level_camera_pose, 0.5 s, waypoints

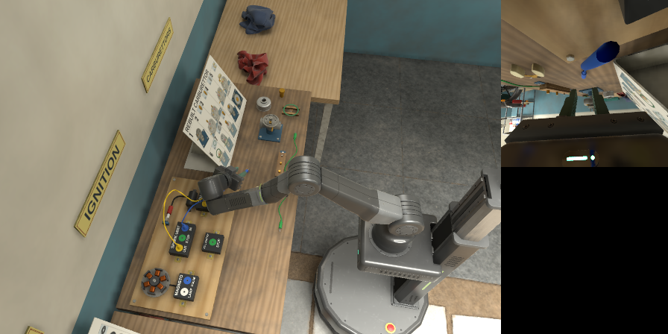R -78 1358 852, 43 61 66, -83 -2 56, 28. Base. Camera 1420, -2 84 54, 100 3 0
R481839463543561566417498556028 B500500500

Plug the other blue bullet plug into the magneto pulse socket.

R484852470543561566416500554028
